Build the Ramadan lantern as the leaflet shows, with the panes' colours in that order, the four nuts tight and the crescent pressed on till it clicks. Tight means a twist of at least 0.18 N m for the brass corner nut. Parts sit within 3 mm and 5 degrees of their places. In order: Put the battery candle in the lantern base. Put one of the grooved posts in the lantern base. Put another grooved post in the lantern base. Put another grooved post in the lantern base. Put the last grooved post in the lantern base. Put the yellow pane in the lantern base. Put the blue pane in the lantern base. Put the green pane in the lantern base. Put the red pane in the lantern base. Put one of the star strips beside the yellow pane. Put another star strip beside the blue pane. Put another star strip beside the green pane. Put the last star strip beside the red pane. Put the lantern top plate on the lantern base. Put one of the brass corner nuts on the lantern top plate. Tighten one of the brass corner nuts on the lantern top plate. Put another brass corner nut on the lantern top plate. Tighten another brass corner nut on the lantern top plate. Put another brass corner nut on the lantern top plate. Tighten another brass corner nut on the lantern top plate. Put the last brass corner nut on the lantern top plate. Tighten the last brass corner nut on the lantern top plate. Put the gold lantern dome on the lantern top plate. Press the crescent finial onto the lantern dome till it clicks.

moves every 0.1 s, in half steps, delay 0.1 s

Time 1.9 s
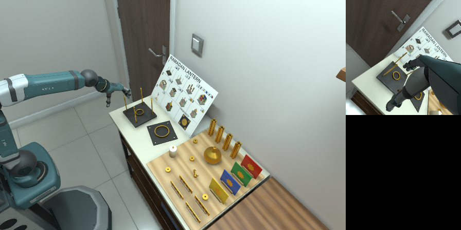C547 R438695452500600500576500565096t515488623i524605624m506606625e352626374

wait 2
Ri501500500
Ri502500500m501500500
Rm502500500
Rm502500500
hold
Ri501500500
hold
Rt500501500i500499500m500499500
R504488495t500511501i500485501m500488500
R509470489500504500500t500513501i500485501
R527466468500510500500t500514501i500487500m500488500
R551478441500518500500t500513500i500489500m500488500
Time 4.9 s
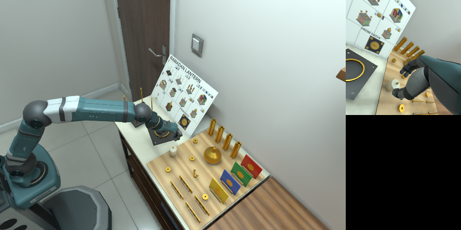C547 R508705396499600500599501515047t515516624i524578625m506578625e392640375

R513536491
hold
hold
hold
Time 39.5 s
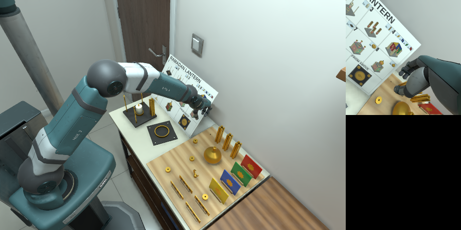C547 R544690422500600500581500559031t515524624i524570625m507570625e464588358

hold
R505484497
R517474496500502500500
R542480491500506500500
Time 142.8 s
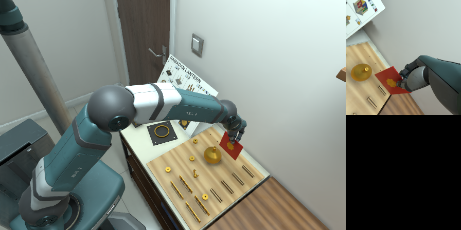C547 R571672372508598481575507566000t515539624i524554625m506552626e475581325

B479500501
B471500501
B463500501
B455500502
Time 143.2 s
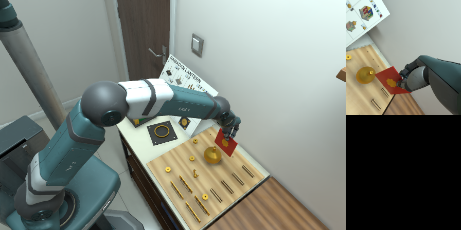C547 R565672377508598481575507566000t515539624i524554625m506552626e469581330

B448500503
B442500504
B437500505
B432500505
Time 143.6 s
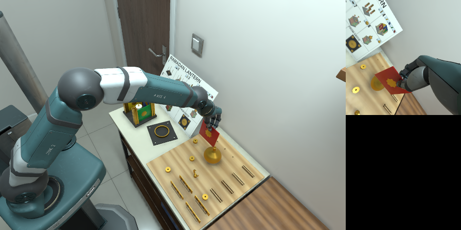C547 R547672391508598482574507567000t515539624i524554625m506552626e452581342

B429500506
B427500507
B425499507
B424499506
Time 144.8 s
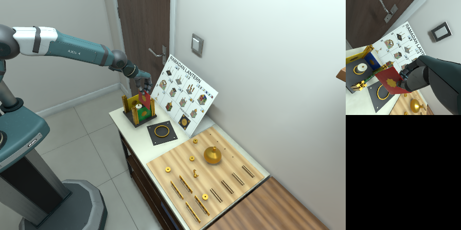C547 R473672445509598482571507570000t515539624i524554625m506552626e380581392

B464500503
B472500503
B481500502
B490500501
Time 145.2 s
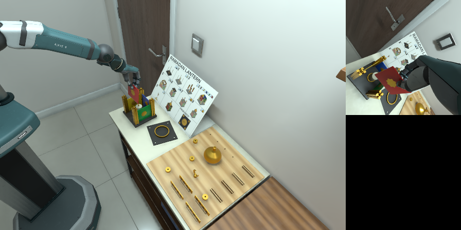C547 R459672455509598482570507571000t515539624i524554625m506552626e367581401

hold
hold
hold
hold
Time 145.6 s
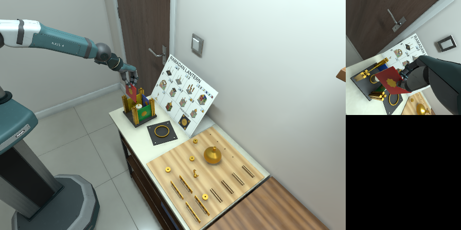C547 R457672456509598482570507571000t515539624i524554625m506552626e365581403

B499500500
B490500496
B477500490
B467500486
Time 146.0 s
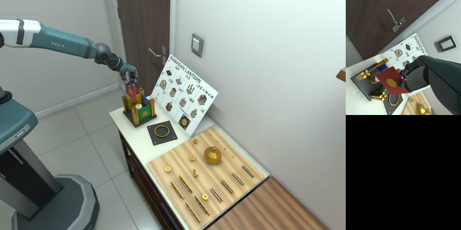C547 R457672456509598482571507571000t515539624i524554625m506552626e364581403

B469500486
B481500491
hold
hold
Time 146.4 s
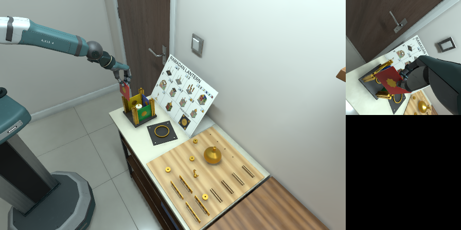C547 R449672458509598481573506568000t515539624i524554625m506552626e355581407

hold
hold
hold
hold
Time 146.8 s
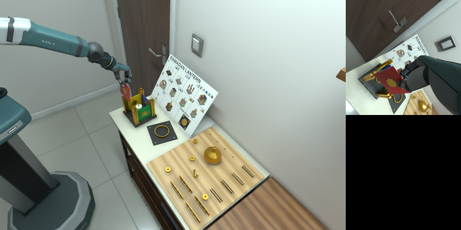C547 R449672457508598482573507568000t515539624i524554625m506552626e355581407

R510512495501500496500
R517526493504500490500
R517536493
R510536495502500494500
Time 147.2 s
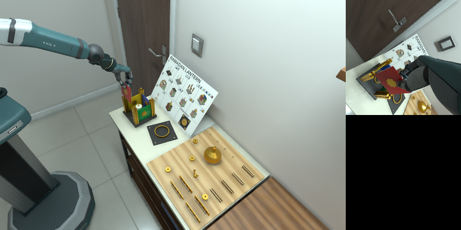C547 R451674457511598483573504568000t515539624i524554625m506552626e356582407

R504528498
R500520500
R500514500
R498514499
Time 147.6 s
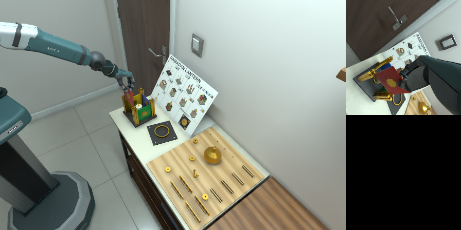C547 R453680456514598483573501568000t515539624i524554625m506552626e358584408

hold
hold
R500500500
hold
R500504500
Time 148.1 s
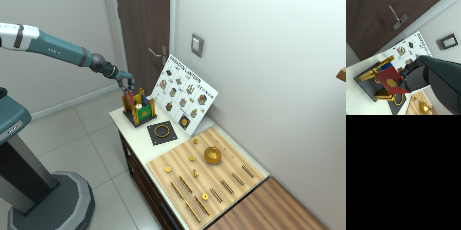C547 R453682456514598483573501568000t515539624i524554625m506552626e359585408

R498518499
R498534499t499508497i499497499m500494497
R498550499
R498558499
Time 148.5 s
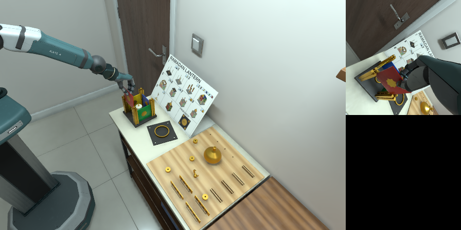C547 R452686456514598483573501568000t515539624i523554625m506552626e360586409

R497564497
R498562499
R500562500
R498560499
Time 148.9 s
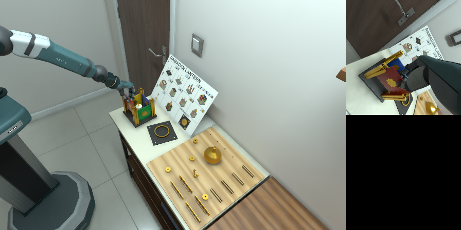C547 R452698456514598483573501568000t515539624i523554625m507552625e364591411

R498550499
R498538499
R500526500500500500500
R500518500
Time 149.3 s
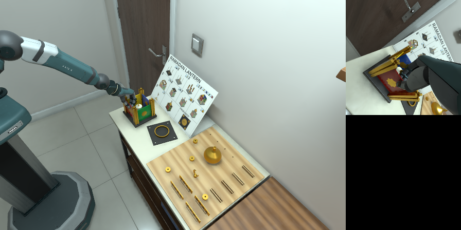C547 R452709456514598483573501568000t515539624i523554625m507552625e368597413

R500510500
hold
hold
Rt500505499i500499500m499498499
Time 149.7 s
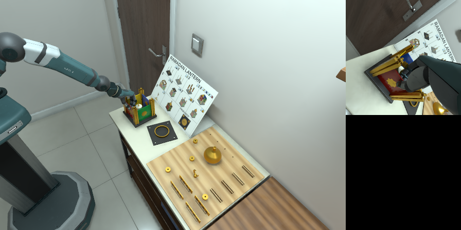C547 R452711456514598483573501568000t515539624i523554625m507551625e369598413

R498500499t500499500i500499500m500499500
R498498499t500498500i500502500m500502500
R500494500t500496500i500504500m501504500
R500478500t500493500i500509500m500511500
R500458500t500494500i500507501
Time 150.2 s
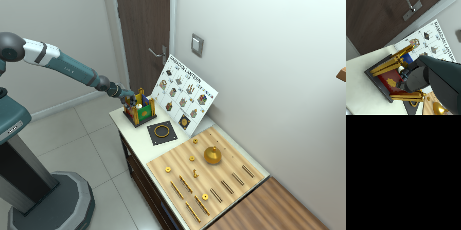C547 R452711456514598483573501568003t515536625i523555625m507554625e369598413

R497442497t500497500m499506500
R495438490
R480458462498502499500i501500500
R465482430497504497500
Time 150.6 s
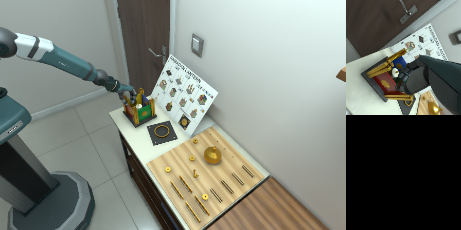C547 R452700455514598483573501568017t515531625i523562626m506562625e365592411

R452502408497506497500
R449512403495506496500
R449518400495506496500
R450518399495506496500
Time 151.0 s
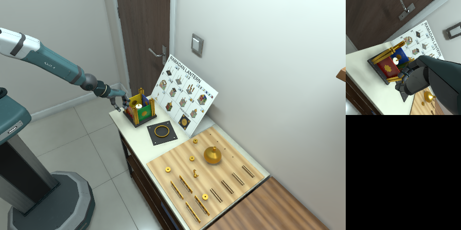C547 R443699439516597481576500566016t515531625i524562626m506562625e359583404

R450518399495508496500
R454518397495510496500
R464520395494512498500
R476522390493512496500
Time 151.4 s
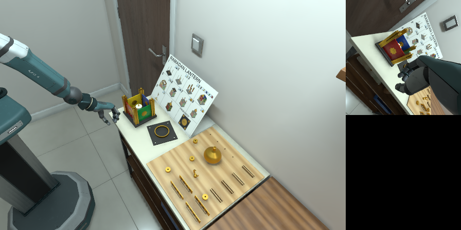C547 R433703419518596477579499561016t515531625i524562626m506562625e356578396

R492524387493514496500
R503524386493516496500
R513522387493516496500
R516522387493516496500
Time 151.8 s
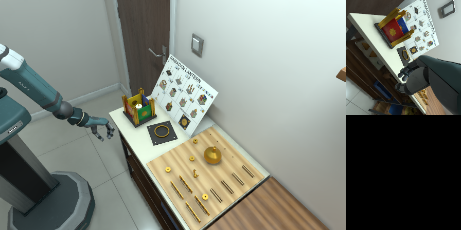C547 R430707397518594471585500553016t515531625i524562626m506562625e358579388

R515524391491514495500
R513528403493514496500
R509534431
R506536463497504497500
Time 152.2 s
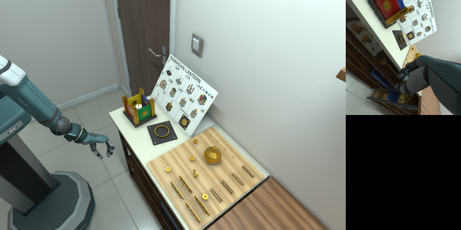C547 R433713376517592465590500544016t515531625i524562626m506562625e363582380

R502526486
R500510494500500500500
hold
R500500500500500500500
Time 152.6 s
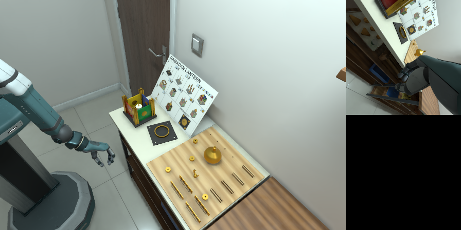C547 R434718372517591463591500542016t515531625i524562626m506562625e367586377

hold
R500500500 B505500501
B513500504
B524500507
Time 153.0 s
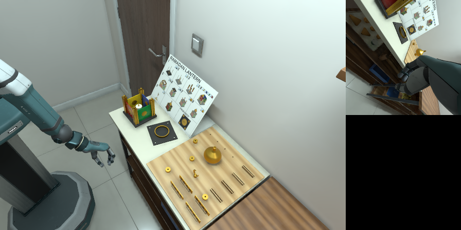C547 R434718372517591463591500542016t515531625i524562626m506562625e367586377

B534500511
B544501515
B552501518
B558501518
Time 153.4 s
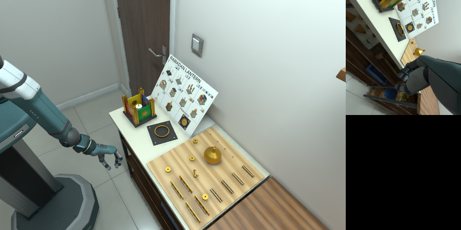C547 R445717368518591464590500544016t515531625i524562626m506562625e378586372

B564501518
B569502521
R502500501 B572502521
B573502520
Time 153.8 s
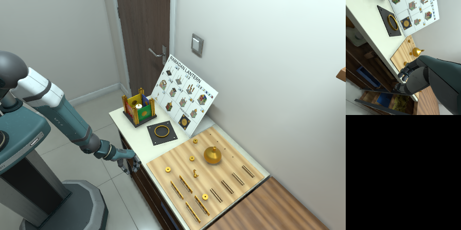C547 R467718362520591465587500549016t515531625i524562626m506562625e400586363

B573501519
B571501520
B569501520
B565501519
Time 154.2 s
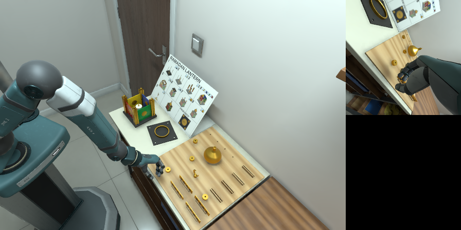C547 R494718357522591466584500554016t515531625i524562626m506562625e427586353

B558501516
B551501515
B543501513
R498500499 B534501509
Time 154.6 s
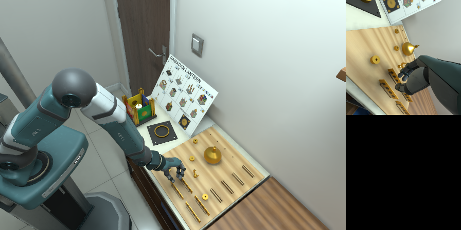C547 R516718354524591467581500558016t515531625i524562626m506562625e449586347

B524500506
B513500502
hold
hold
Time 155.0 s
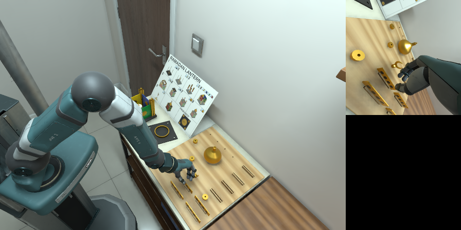C547 R526718352524591468580500560016t515531625i524562626m506562625e459586344

hold
hold
R505516497
R508534497
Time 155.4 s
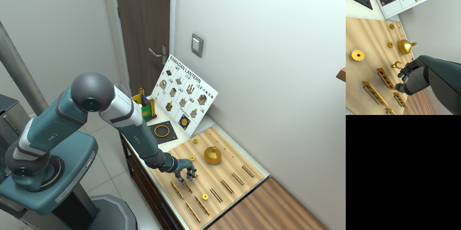C547 R526718352525591468580500560016t515531625i524562626m506562625e459586344

R507546495
R503544497
R500536500
R500528500
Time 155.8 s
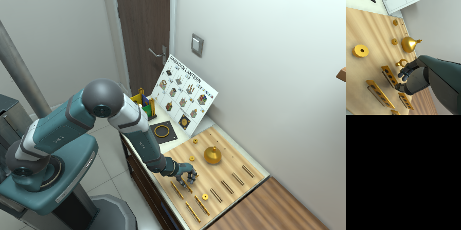C547 R527726352524591467580500560016t515531625i524562626m506562625e464593345

R500518500
hold
hold
hold
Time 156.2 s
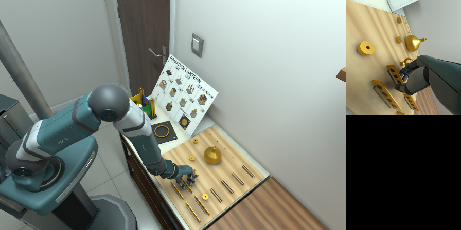C547 R527730352524591467580500560016t515531625i524562626m506562625e467596345

Rt500506500i500494500m500495500
hold
Rt500506500i500494500m500495500
Rt500505500i500493500m500495500
Rt500505500i500494500m500495500
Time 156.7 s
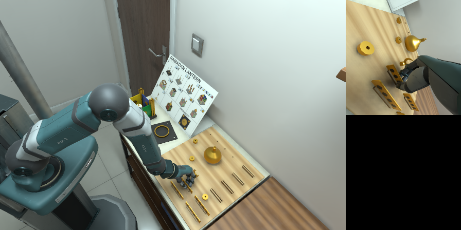C547 R527730352525591467580500560006t515536625i524557626m506558625e467596345

Rt500505500m500494500
Rt500503498i499496498m500499499
Rt501507497i498494498m500499498
Rt501511495i498493497m500497497
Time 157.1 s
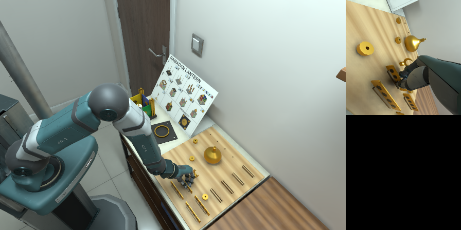C547 R527729352525591467580500560000t515539625i525553627m506553626e467596345

R498500499500500500500
R498490499t501508498i498494498m500498499
R498474499t501508498i498493498m499497499
R498456506500498500500t501509497i497492497
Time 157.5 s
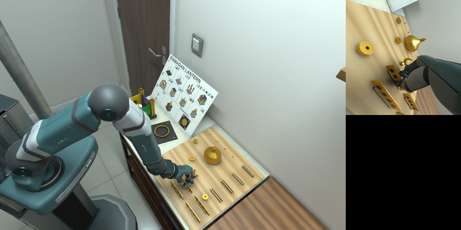C547 R527729352525591467580500560000t515540624i525554626m507554625e466595345

R494446516499496502500t501507498i498494498m500498499
R489446543497486503500i499496498m500497498
R481456577493476505500
R475466600490468505500
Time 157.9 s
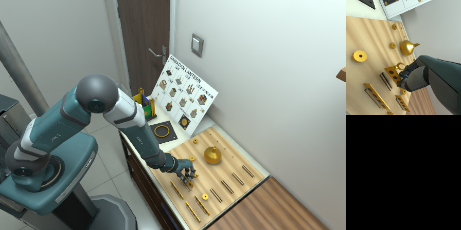C547 R526719356525591468578501563000t514539624i524552626m506555625e460588346

R472470608489466506500t502508497i498495498
R473470611490464505500t502509497m500496498
R471470613490464505500t502510496i498494498m500495498
R470470614490466505500
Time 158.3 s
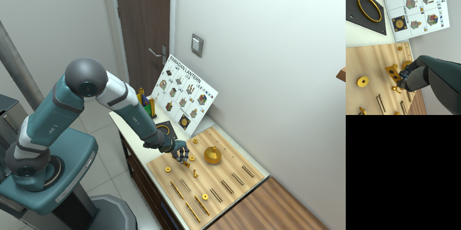C547 R521712376530590467561508579000t515540624i524553626m506555625e453583355

R467468614490466505500t502510497
R463470613490466505500
R460470611490466502500
R456468610490466502500
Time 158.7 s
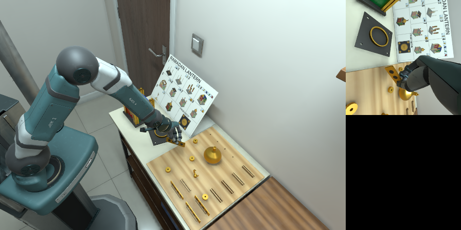C547 R515706398535588469539516590000t515540624i524552626m507554625e446580363

R450468607490466502500
R444470605490466502500
R439470601490466502500
R433470598490466502500
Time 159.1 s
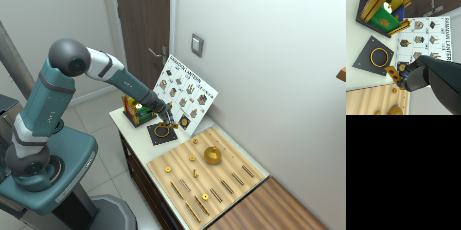C547 R506700419541587472516524596000t515540624i524553626m507554625e439579370

R429470595492466501500
R426470592492466501500
R423472589492466501500
R418472585492466501500
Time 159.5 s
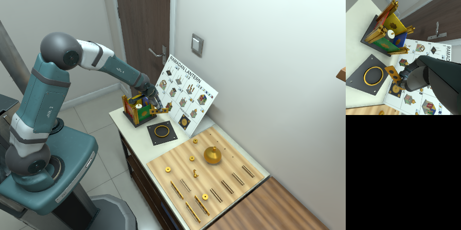C547 R493694439547585477493530595000t515540624i524553626m507554625e432578375

R415472583492468501500
R415472580492468501500t502509497i499495498
R415472580490468499500t502508497m499496498
R417472581493468499500t502509497
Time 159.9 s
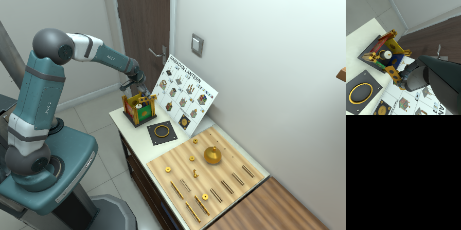C547 R477688455552584483471536588000t515540624i524553626m507554625e425578381

R415472583493468499500t502508497
R419488575493470499500t502507498i499496499m500497499
R427518566493474499500
R447540549496482499500t502508497i498495498
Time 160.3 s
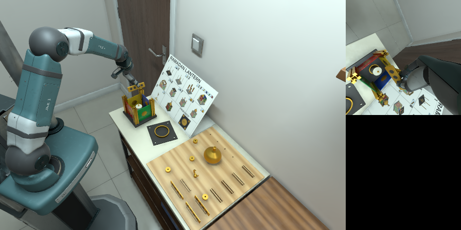C547 R461683472556583490452542577000t515540624i525553626m506554625e419581387

R472548526497490500500
R491536508
R496518499t501507498
hold
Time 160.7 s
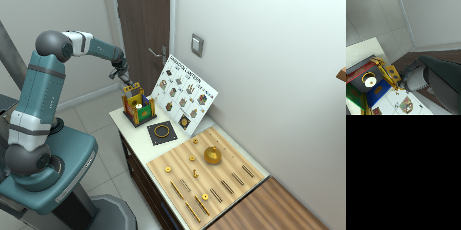C547 R454691479557582492446544572000t515540624i524553626m507555625e418587394

R497500500
hold
R503494500503502500500
R507482498506508502500t502507498i499496499
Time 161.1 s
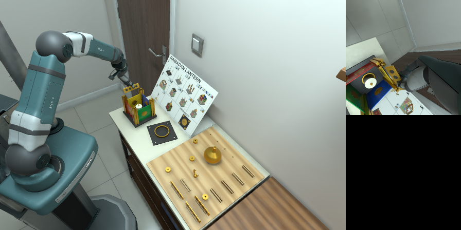C547 R454692479557582492446544572000t515540624i524553626m507554625e418587394

R513474498510518504500
R521474497516526506500
R522486496519528506500
R517500496515522505500
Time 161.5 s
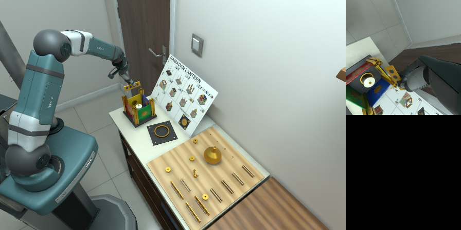C547 R456688478554584492454538580000t515540624i524553626m507554625e418584391

R510506498509512502500
hold
hold
hold
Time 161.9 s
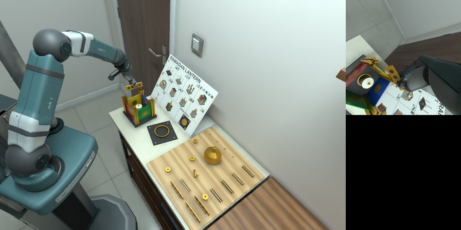C547 R458688478551586492462531587000t515540624i524553626m507554625e419583390

hold
R500500500 B502500493
B504500479
B507500463
R503500497 B510500449
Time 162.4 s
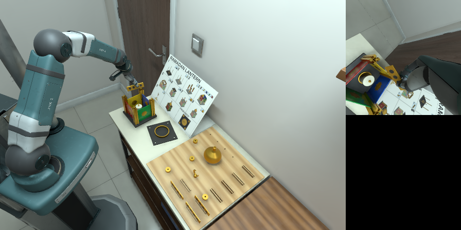C547 R462688476551585491464531588000t515540624i524553626m507554625e421583389

R503500497 B513499438
B514499429
B515499424
B516499423
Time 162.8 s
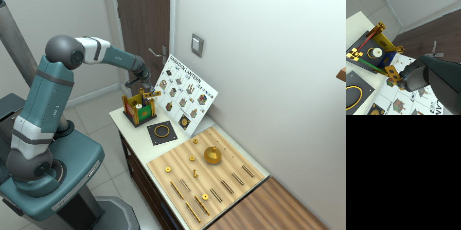C547 R488689459549585483479531593000t515540624i524553626m507554625e433583380

B516499424
B515499428
B513499436
B510499448
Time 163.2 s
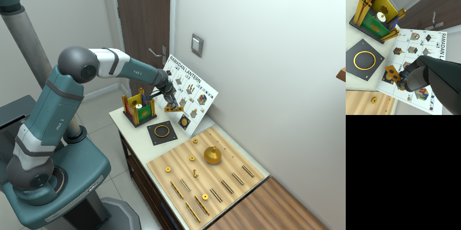C547 R516689431544585473499531595000t515540624i524553626m507554625e446583366

B507500461
R499498502 B505500477
hold
R497498503 B502500507
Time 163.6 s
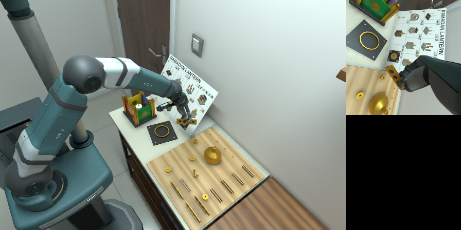C547 R529689413541585468511531595000t515540624i524553626m507554625e451583357

R499500502 B504500521
B508500535
R500500500 B511500546
B513501557
